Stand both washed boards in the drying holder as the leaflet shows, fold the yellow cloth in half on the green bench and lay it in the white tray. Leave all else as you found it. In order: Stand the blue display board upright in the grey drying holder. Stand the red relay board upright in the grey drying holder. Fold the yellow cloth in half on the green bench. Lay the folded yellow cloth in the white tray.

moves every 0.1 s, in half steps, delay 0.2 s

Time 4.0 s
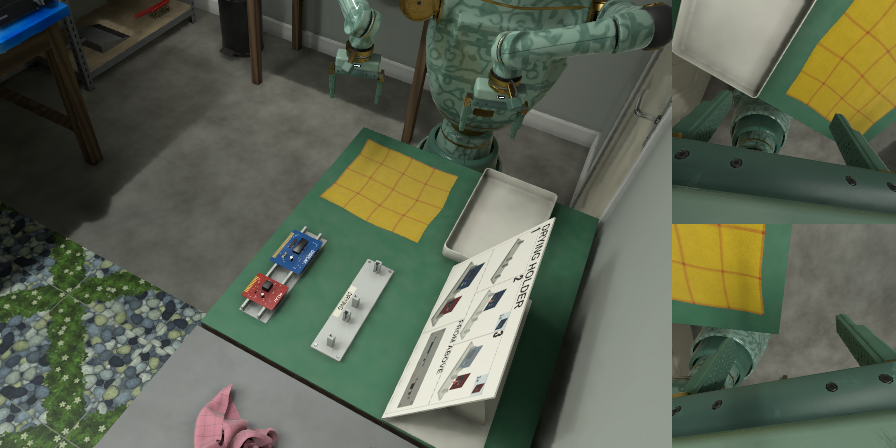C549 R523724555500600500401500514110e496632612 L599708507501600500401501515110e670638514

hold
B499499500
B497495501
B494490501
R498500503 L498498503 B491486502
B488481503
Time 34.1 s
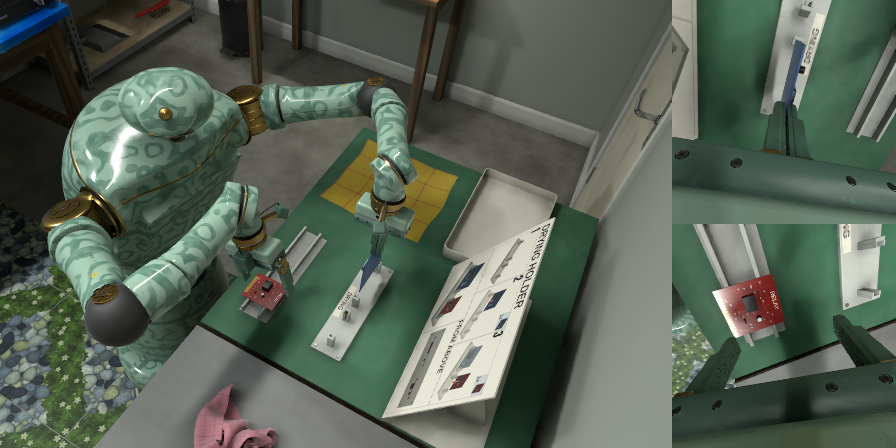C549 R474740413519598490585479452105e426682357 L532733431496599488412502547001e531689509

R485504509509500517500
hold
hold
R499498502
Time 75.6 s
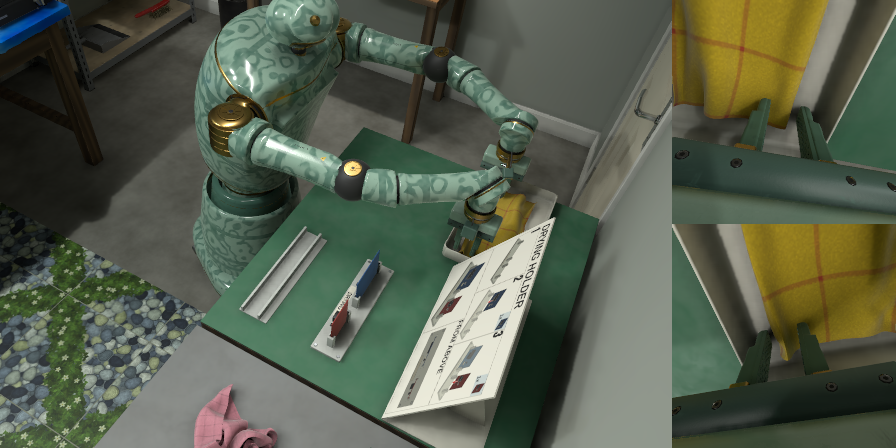C549 R591759458501600500588499453030e518710463 L619760508501600500412501547030e578702569

R500502500 L500502500
hold
hold
R497502500502500501470 L499502502500500503470
hold
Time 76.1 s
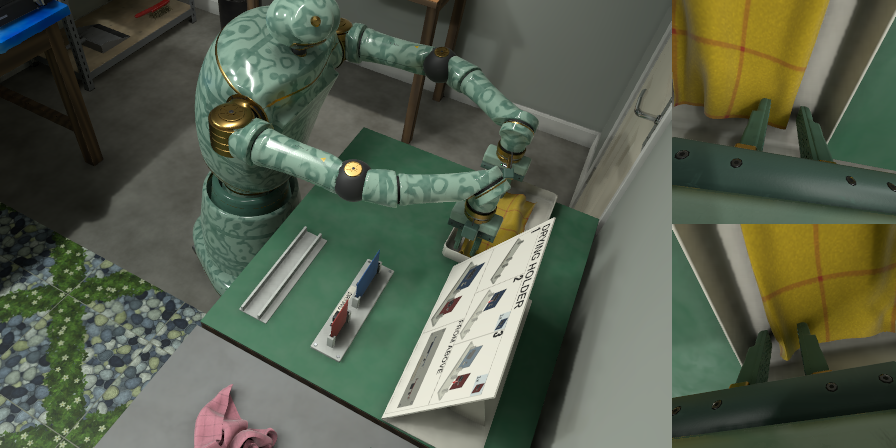C549 R591759458500600500588499453030e519710463 L619759508501600500412501547030e578702569

hold
L499504502500500500500
hold
hold
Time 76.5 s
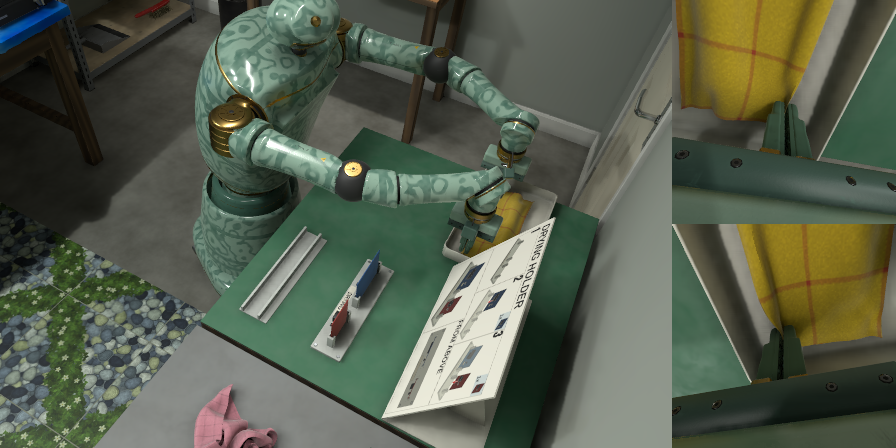C549 R591759458500600500588500453002e519710463 L619759508500600500412500547002e578702568

hold
R503496500497500498500 L503496500500500497500
R506486495496500495500 L507486498498500493500
R512468491494502488500 L512466494494500488500
R520450490491500483500 L516448492491500483500
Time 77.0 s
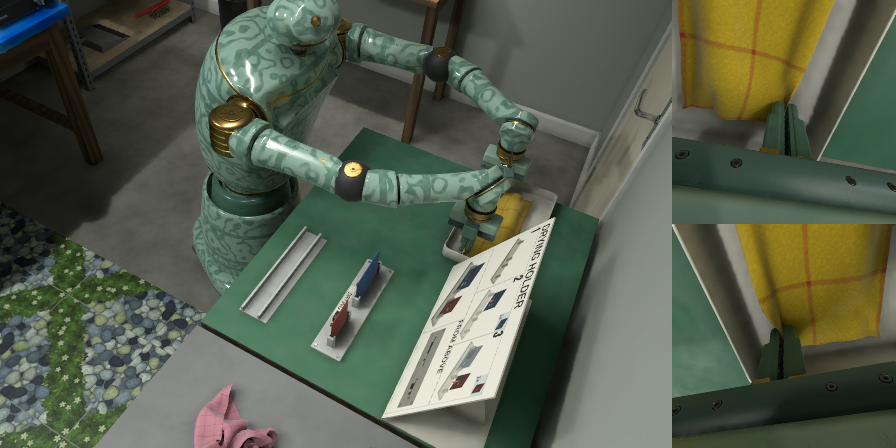C549 R591759458501600499588498453002e518710462 L619759508501600499412502548002e579702569

R527438485489500479500 L525438487489500479500
R535434481488500476500 L533436483487500477500
R540434478485500473500 L540434478487500475500
R544432476484500472500 L544432476485500473500
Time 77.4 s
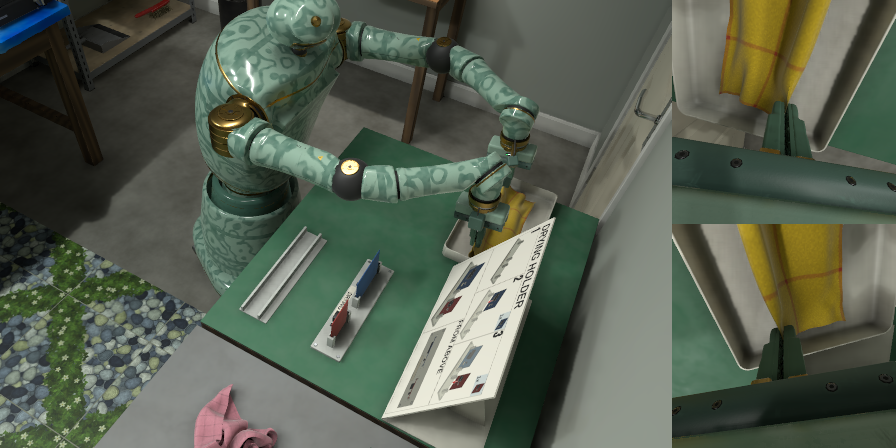C549 R596748455514599493587484453002e517706460 L624749506514599493413516547002e580697572

R547432476484500472500 L547432476484500472500
R548434474486500472500 L548434474484500472500
R547440476486500472500 L547440476486500472500
R544446476484500472500 L543446478486500472500
